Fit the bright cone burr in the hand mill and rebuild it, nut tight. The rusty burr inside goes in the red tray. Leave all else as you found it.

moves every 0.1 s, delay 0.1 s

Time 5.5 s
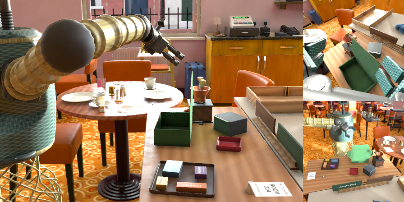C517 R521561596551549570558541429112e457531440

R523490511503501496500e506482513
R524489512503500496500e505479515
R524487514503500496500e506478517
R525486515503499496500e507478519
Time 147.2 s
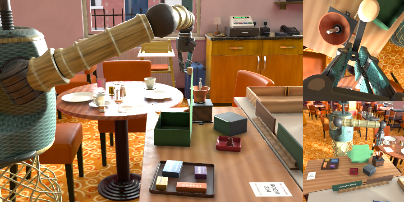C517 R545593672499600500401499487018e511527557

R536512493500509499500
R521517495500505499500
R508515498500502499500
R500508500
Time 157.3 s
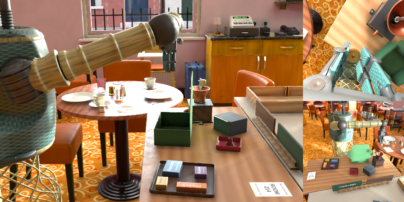C517 R526595686500600501535501406025e513536566

R543492480500482500500
R544491480500482500500
R544491480500482499500e503506491
R542495480500482499500e504508493
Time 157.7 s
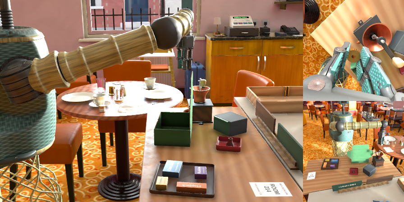C517 R545591677499600500559501419025e514538560

R535508483499485499500e504511494
R525519488499490499500
R512522495500495499500
R503517499
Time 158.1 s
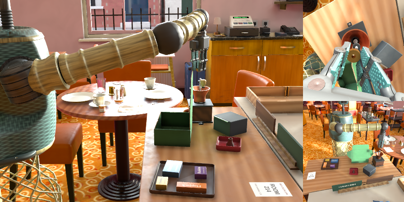C517 R560593669500600500575500434025e516543558

R499508500
hold
hold
hold
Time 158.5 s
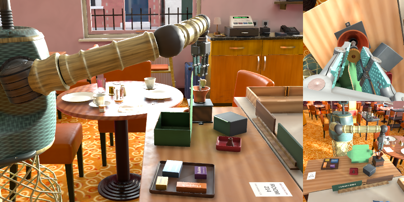C517 R561598669500600500576500435025e516544557

R500500500
R500502500
R499504500
R499505500
R500505500
R500506501
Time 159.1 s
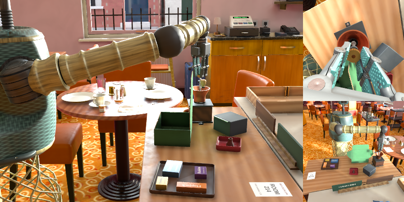C517 R561600669500600500576500435025e517545556

R500506501
R500505500
R499505501
R499507501e502507500
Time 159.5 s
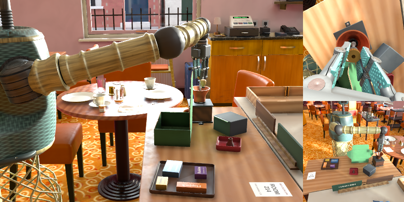C517 R561602669500600500576500435025e517546557

R500500500500500500500
R500500501
hold
hold
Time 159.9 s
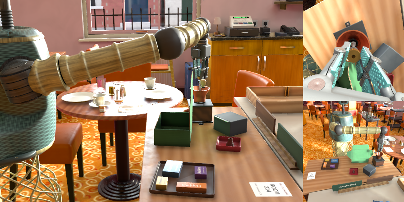C517 R561602669500600500576500435025e517546557

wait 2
R499501501500512500500
R499501501500525500500
R499501501500538500500
R499502501501547500500e498492499
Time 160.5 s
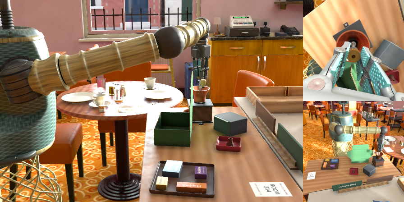C517 R561602669500600500563500422025e517545557

R499502501501550500500e499495500
R500502501501551500500
R500502501501552500500e498493500
R500502501501552500500
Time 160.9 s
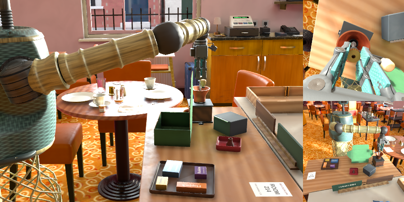C517 R561602669500600500496500400025e516541558

R500502500502551500500e499494499
R500502500502551500500
R500502500502551500500e498493498
R499502500502551500500
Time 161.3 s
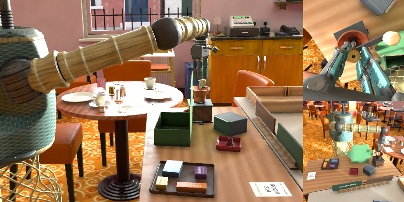C517 R561602669500600499428499431025e514538559

R499502500502552499500e498492497
R499502500502554499500
R499502500502554499500e497491498
R499502500502554499500
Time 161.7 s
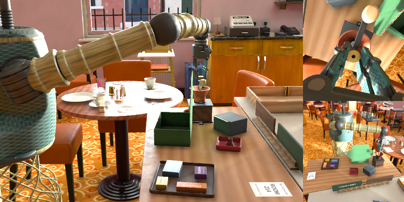C517 R561602669499600499400499501025e513534560

R499502500501553499500e496489499
R499502500501554499500
R499502500501554499500e495488500
R499502500501554499500
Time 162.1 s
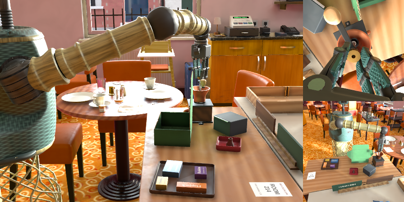C517 R561602669499600500432500573025e511529561

R499502500501553499500e494487502
R499502500501553499500
R499502500501554499500e494487503
R499502500501554499500
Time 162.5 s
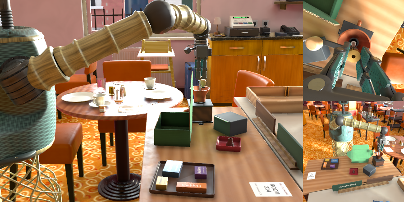C517 R561602669499600500505501600025e508523563

R499502500501554499500e492486504
R499501500501554499500
R499501501502554499500e490483506
R499500501502554499500e490484506
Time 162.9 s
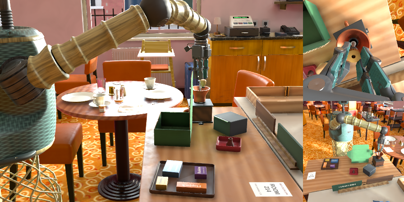C517 R561602669499600499575501566025e505518566

R499499501502548499500
R499498501502539499500e492487504
R499498501501525499500
R499498501501511499500
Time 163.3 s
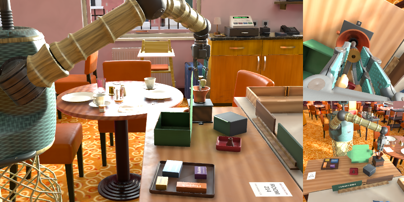C517 R561602669499600499600501501025e501512569

hold
hold
hold
R499499500
hold
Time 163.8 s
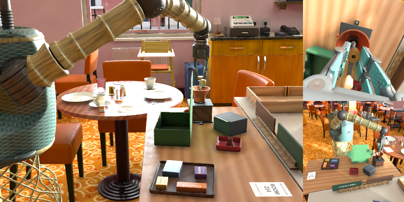C517 R561602669499600499600501491025e501511570

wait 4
R499499501501500499512
R499500500
hold
hold
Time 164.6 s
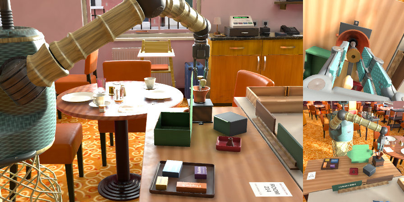C517 R561602669499600500600501491038e501511569

R500499500500493499500
R500500500500482499500
R500500500500468500500e507509494
R500500500499455500500e510515491
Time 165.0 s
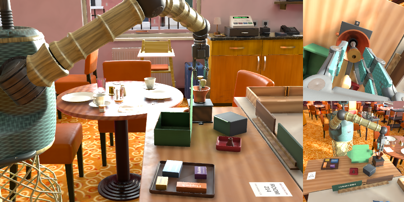C517 R560602669501600500600499503037e501511568

R500500500499448500500
R500500501499447500500e510516491
R499499500499447499500
R500500500499447499500e509515492
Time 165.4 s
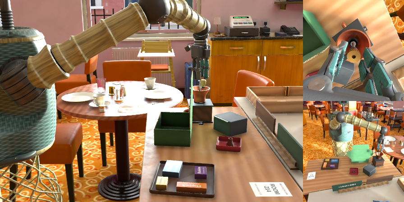C517 R560602669500600500573500569037e505517565

R499500500499446500500
R500501500499446500500e509516493
R500500500499446500500
R499500501500446500500e507514495
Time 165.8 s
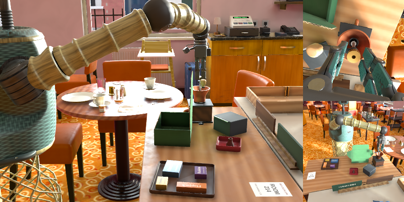C517 R561602669500600500502500600037e509523562

R499500501500446500500
R500501500499447500500e506514496
R500499500499446499500
R500500500499446499500e505513496
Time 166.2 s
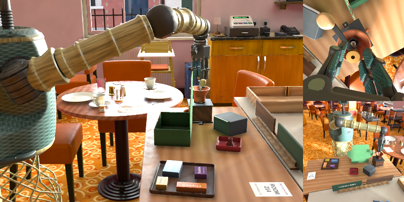C517 R560602669500600500429500570037e511529560

R499499501499446499500
R500500500499446500500e505514497
R500500500500447500500
R500501500500448500500e504511497
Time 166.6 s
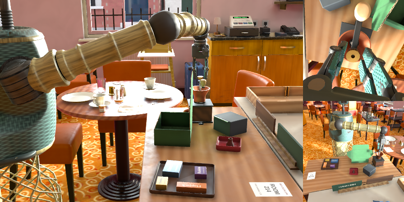C517 R560602669500600500400500497037e513534558

R499500500499449500500
R499500501499449499500e503510499
R500499501500448499500
R500500500499448500500e503511498
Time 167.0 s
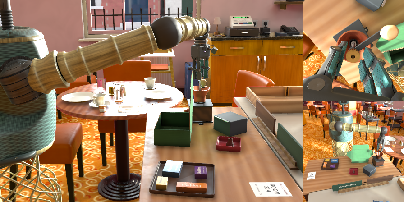C517 R560602669500600500430500429037e515538557

R500500500499449500500
R499500501499449500500e502508499
R499499500500449499500
R499500500500449499500e502507498
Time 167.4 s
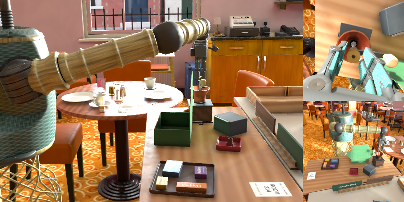C517 R561602669500600500500500400037e516542557

R500500500499450500500
R500500501499458500500e502509500
R500499501500468500500
R499500500500482500500
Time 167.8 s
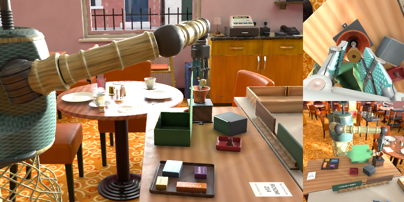C517 R561602669500600500565500424037e517545557

R500500499
hold
R500500500500500500482
hold
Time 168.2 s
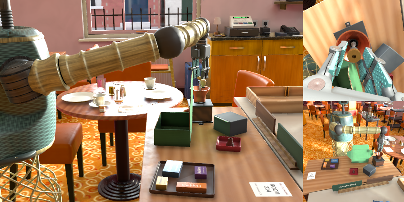C517 R561602669500600500576500435037e517546557

hold
hold
R499500501500502500500
R499500501500513500492
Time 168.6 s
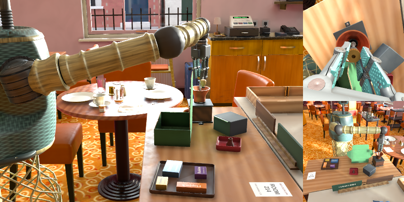C517 R561602669500600500576500435025e517546557

R499500501500525500500e499498500
R499500501501538500500
R499500500501547500500e499494500
R499500500501550500500
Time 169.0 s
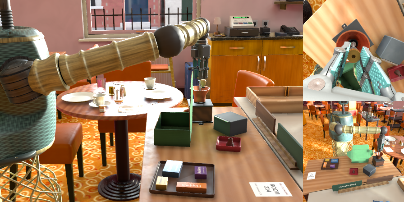C517 R561602669500600500550500413025e516544557

R499500500501551501500e498493500
R499500500501551500500e498494500
R499500500502551500500
R499500500502551500500e498492498
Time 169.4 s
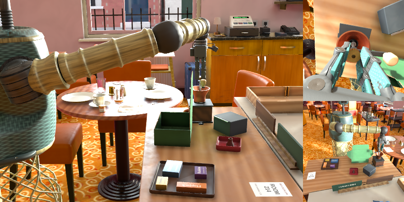C517 R561602669500600499477499403025e515541558

R499500500502552500500e499495498
R499500500502552500500
R499500500502551500500e497491497
R499500500502552499500
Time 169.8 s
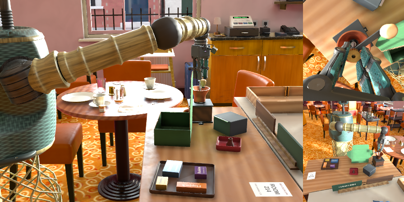C517 R561602669500600498416499446025e514537559

R499500499502553499500e498492496
R499500499502553499500
R499500499502554499500e496488497
R498500499502554499500e496488498
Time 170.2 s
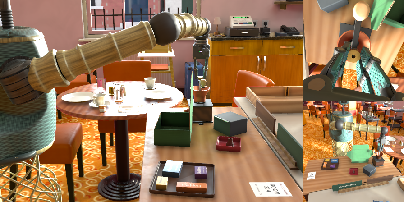C517 R561602669499600499402499521025e513533560

R498500499501554499500
R498501499501554499500e495486502
R498501500501554499500e495488502
R498501500501554500500
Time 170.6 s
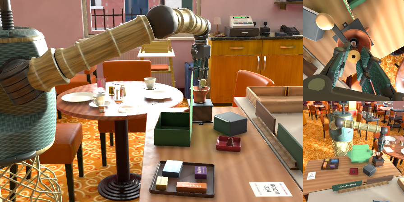C517 R561602669500600500448500585025e511528560

R498501500501554500500e494486504
R498501500501554500500
R498501500501554500500e493487504
R498501500501554500500
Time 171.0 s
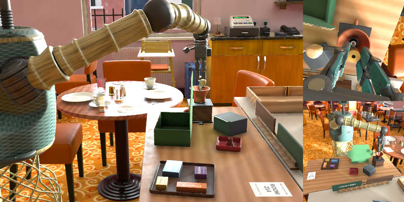C517 R561602669500600500525500597025e508522563

R499501500502553500500e492486504
R499501500502554500500
R499501500502554500500e491485505
R499501500502548500500
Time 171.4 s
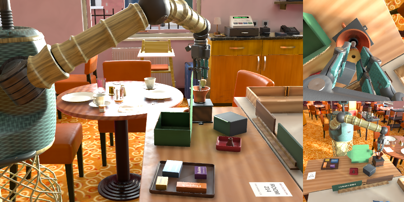C517 R561602669500600499587501549025e504516567

R499501500502538499500e493489503
R499501500501526499500
R499501500501512499500
hold
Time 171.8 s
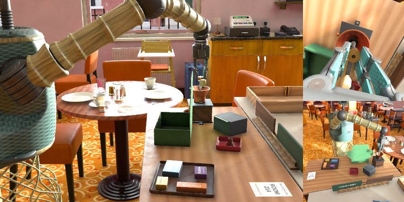C517 R561602669499600499600501494025e501512570

hold
R500500500500500500500
hold
hold
hold
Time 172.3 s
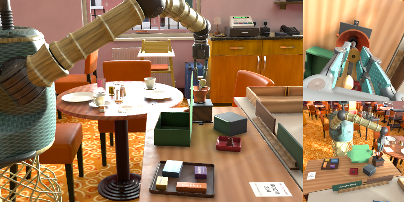C517 R561602669499600499600501490025e501511570

R500500500500500500512
R499500500500499500500
R499500500501499499500
R499500500
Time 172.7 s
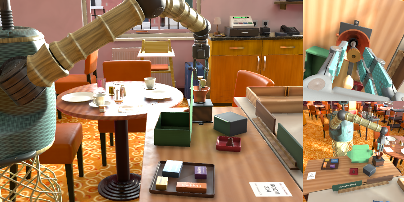C517 R561603669499600499600501491037e501511570

R500500500500499499500
R500500500500490500500
R500500501500478500500
R500499500500464500500e509512491
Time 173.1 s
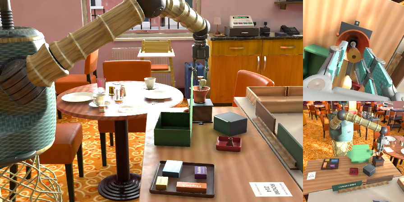C517 R560603669500600500600500502037e501511569

R500500499499453500500
R500501499499448500500e511516490
R499500501499446499500
R499500501500446499500e510516491
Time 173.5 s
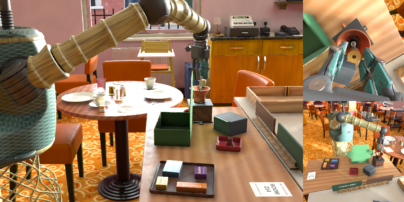C517 R561603668500600500576500565037e505517565

R499499501499446500500
R500500500499446500500e509517493
R500499500499446500500
R500501500499446500500e507515494
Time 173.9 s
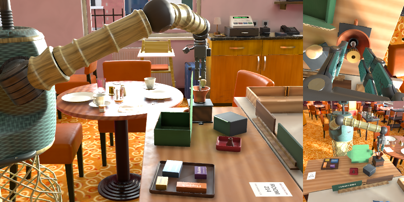C517 R560602669500600500505500600037e508523562

R500500501500447500500
R500501500500447500500e506513495
R500499500499446499500e506514495
R499499500499446499500
